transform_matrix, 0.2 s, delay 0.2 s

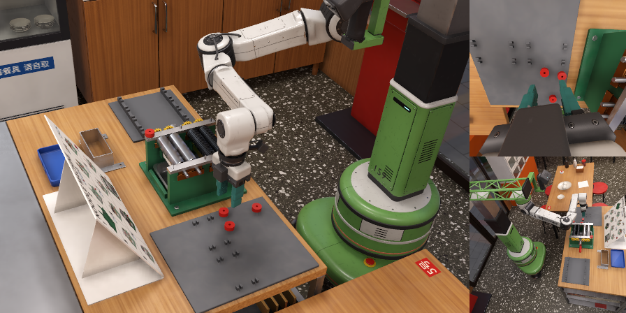R 790 235 942, -1 -1 -100, 24 -97 1, 46. Base. Camera 1356 1221 1953, -40 -68 -61, -89 46 6
matrix: 0.971 0.238 -0.008 0.790 0.238 -0.971 -0.007 0.235 -0.009 0.005 -1.000 0.942; gripper: 0.046
base: 0.000 0.000 0.000

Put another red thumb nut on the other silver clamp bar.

matrix: 0.961 0.276 -0.001 0.788 0.276 -0.961 -0.002 0.242 -0.001 0.002 -1.000 0.898
